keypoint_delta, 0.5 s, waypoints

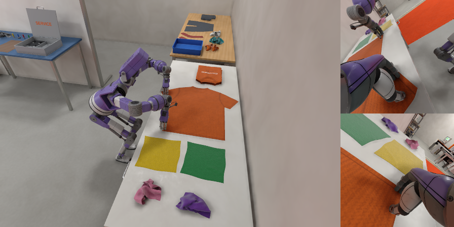R -19 1140 1151, 0 100 1, -18 1 -98, 40, tips 15 19 125, 21 74 126, 4 74 125, -12 75 122. L -33 1140 1628, 0 100 0, 2 0 100, 40, tips 15 -19 125, 21 -74 126, 4 -74 125, -12 -75 122. Base. Camera 1956, 1 66 75, 100 -2 0

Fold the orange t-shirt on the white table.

R501503502497500489502500513t500507500i500493500m500493500r500493500 L500503498500500489500500513t500493500i500508500m500507500r500507500
